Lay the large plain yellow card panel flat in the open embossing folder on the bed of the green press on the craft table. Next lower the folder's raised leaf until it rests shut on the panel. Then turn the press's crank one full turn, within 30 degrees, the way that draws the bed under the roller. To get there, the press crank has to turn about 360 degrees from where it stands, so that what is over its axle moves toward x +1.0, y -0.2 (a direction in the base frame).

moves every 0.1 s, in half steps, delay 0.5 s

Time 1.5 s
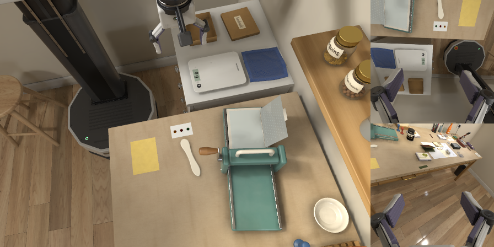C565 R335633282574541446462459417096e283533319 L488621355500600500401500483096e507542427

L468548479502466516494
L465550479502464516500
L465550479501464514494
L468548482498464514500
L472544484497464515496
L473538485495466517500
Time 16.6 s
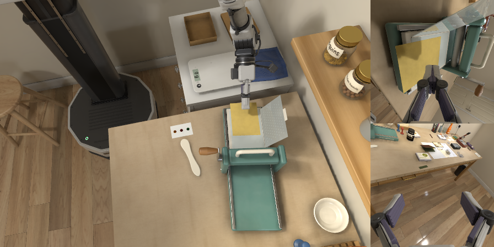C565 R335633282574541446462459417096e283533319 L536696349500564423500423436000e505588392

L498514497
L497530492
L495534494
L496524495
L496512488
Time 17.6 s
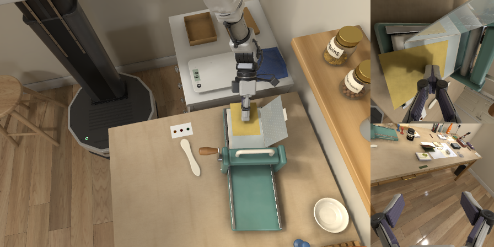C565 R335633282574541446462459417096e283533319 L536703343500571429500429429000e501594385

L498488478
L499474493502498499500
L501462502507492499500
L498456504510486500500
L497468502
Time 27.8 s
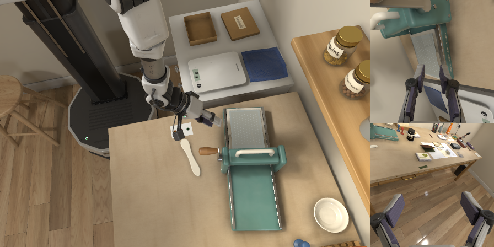C565 R334633282574541446462459417096e283533320 L506683331566574487432566532032e471564348

L479470473517536492504
L481476472515534490500
L482478471515532490504
L484482470514532489500
L485486468513534487504
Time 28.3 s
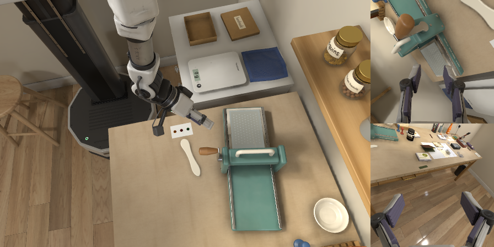C565 R334633282574541446462459417096e283533320 L498671325563575479448560561041e469553349

L488492466513534487500
L488494466514532486500
L491496469513528487500
L493498475509522488500
L494498487505514493500
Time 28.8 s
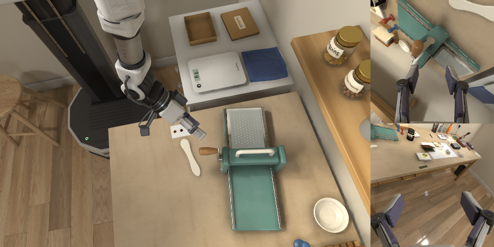C565 R334633282574541446462459417096e283533320 L494666317562573470476554581054e464549347

L498498497502506499503
hold
hold
hold
hold
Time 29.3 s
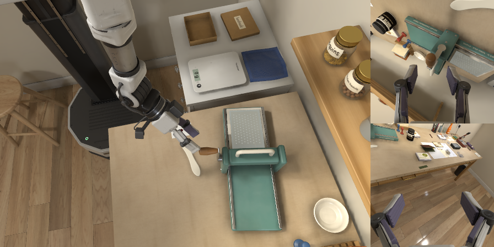C565 R334633282574541446462459417096e283533320 L492666309562570464500547588054e460551344

hold
L512512493499500498496
L524526486499500498492
L532536482
L532534482500500500491
L526528487
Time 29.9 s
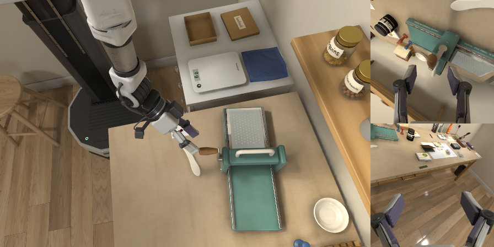C565 R334633282574541446462459417096e283533320 L492666309561570463500547588057e460550344

L518518491
L508508497
L503502500
hold
L500498503500500500481
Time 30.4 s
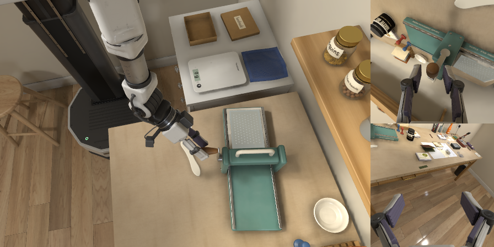C565 R335633282574541446462459417096e283533320 L500674305562570463500547588040e463559344

hold
hold
hold
hold
hold
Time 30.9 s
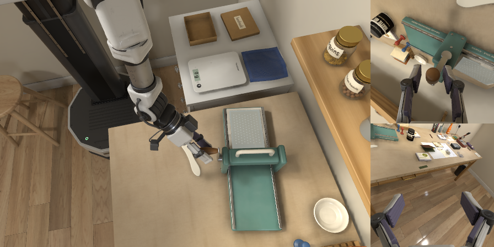C565 R334633282574541446462459417096e283533320 L501675304562570463500547588040e463561344

L499496498
L498496491
L498494484
L497494477500500500500
L498498471502500499500
L498500466502500499500
L497508461
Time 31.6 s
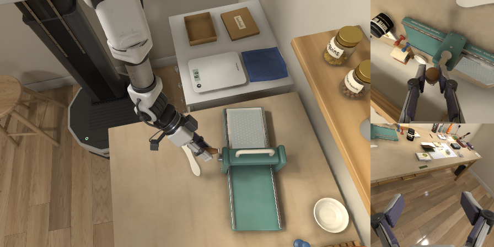C565 R335633282574541446462459417096e283533320 L501675303562570463500547588023e463561343

L499516460500500500500
L497528461503502500500
L498538466
L498546471502502499500
L498552478503500500500
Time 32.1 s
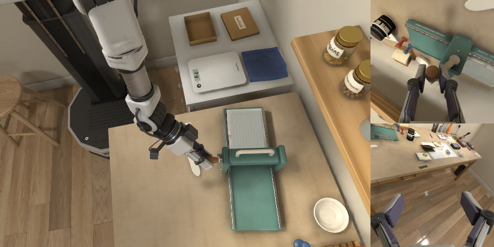C565 R334633282574541446462459417096e283533320 L501677296562570465499545589023e459564341

L497558487
L498560497503502500500
L497562505503502500500
L498560514504500502500
L499552524508500501500
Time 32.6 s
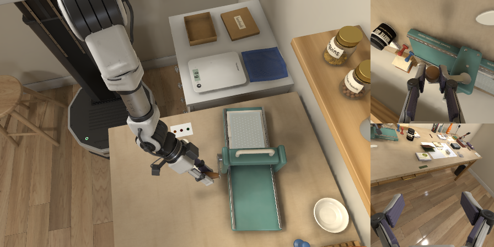C565 R334633282574541446462459417096e283533320 L501687287562571467499542591023e454578338

L498544532514500502500
L498536542518500501500
L498524550521500501500
L498510555523500500500
L497500561523498500500
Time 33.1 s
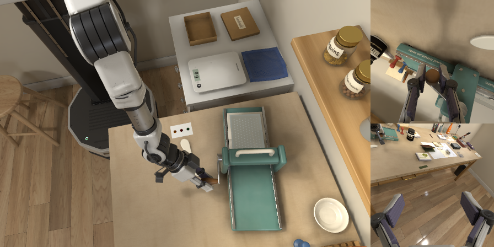C565 R334633282574541446462459417096e283533320 L501702288562573470500538592023e452594340

L498494562517498499500
L498490562
L499490560503500498500
L497490558502500499500
L499494554
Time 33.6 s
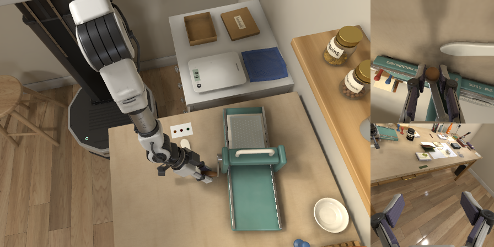C565 R335633282574541446462459417096e283533320 L501709298561578484500520598023e452596340

L500496551496498501500
L500490548494498499500
L500482546494498499500
L499470541494498499500
L498460537494498502500
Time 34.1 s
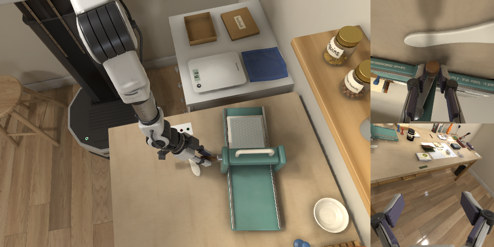C565 R334633282574541446462459417096e283533320 L501708311561578487500516599023e456591341

L499450528496500501500
L500444520496500501500
L500438510
L500434500497498500500
L500434490
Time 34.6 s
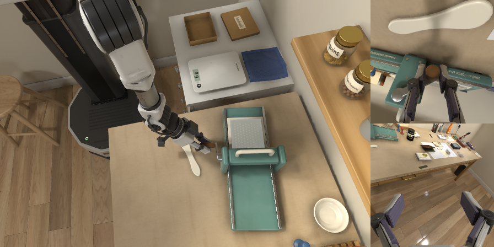C565 R335633282574541446462459417096e283533320 L501702320562577482500523597023e461582342

L501436482496500498500
L501442472
R498500501 L500450464
L500458462496500498500
L500470462
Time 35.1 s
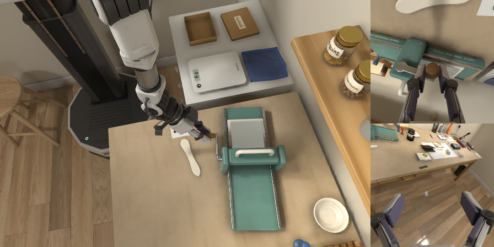C565 R335633282574541446462459417096e283533320 L501687323561577481499524597023e466567344

L500478462
L500484464
L500490474497502500500
L500492484
hold
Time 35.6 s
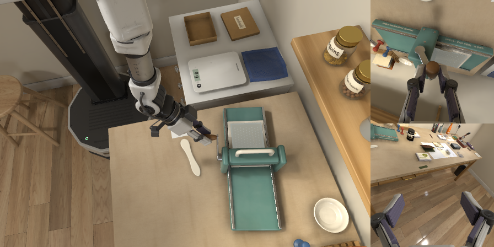C565 R334633282574541446462459417096e283533319 L501676315561576480499526597024e464558345

L500496497497500500500
hold
hold
R498498501 L500498500499500498517
hold
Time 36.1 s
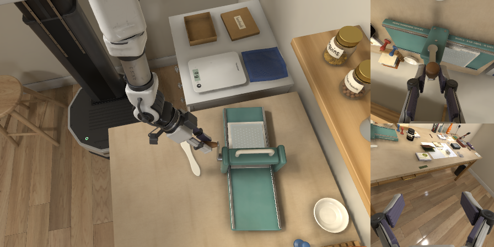C565 R335633282574541446462459417096e283533319 L501674309561576479500526596023e463557344

hold
hold
L491490505498500501513
L479474509
L467456513500500500518
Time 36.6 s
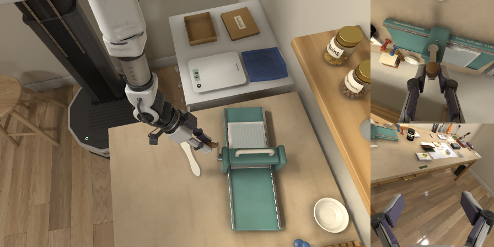C565 R334633282574541446462459417096e283533320 L501674309562576479500527596037e462557344

L457446516
L451438516500500500517
L448432515
L448430515500500500511
L448430515
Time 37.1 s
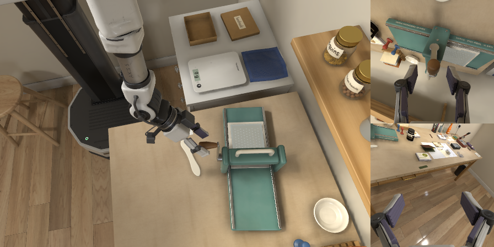C565 R335633282574541446462459417096e283533320 L497669310561576478500528596064e461552344

L453438514502500499506
L463452511
L477468506
L490484503
hold
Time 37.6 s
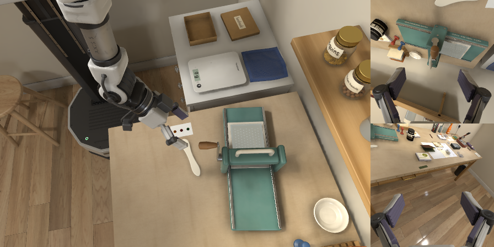C565 R334633282574541446462459417096e283533320 L484652314561576478500528596091e452535346

hold
hold
hold
hold
hold
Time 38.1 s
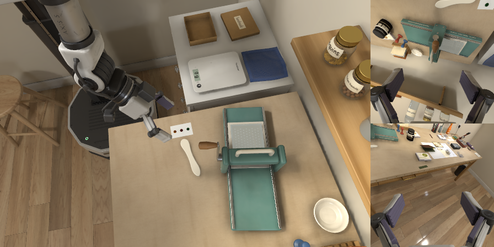C565 R334633282574541446462459417096e283533320 L479645315562576478500527596096e446528347

hold
hold
hold
hold
hold
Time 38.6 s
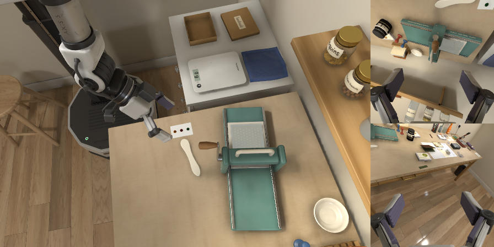C565 R334633282574541446462459417096e283533320 L479645315562576479500527596096e446528347

hold
hold
hold
hold
hold
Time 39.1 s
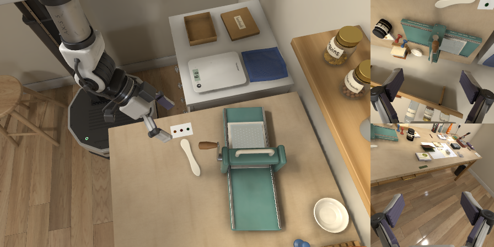C565 R334633282574541446462459417096e283533320 L479645315562576479500527596096e446528347

done
